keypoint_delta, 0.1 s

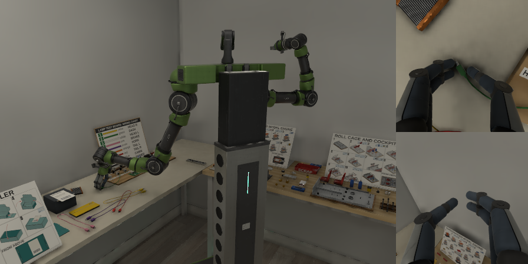R 517 -18 1992, 6 13 99, 100 -8 -5, 15, tips 0 -16 145, 12 16 147, -12 15 147. L -593 786 1651, -28 96 -3, 27 11 95, 22, tips 0 18 144, 12 -22 146, -12 -21 146. Base. Camera 804, 0 26 97, 100 1 0

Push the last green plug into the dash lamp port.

R499500500501500501501500501 L500503500503500504500499496t500501501i500502500m500502500 B500500500
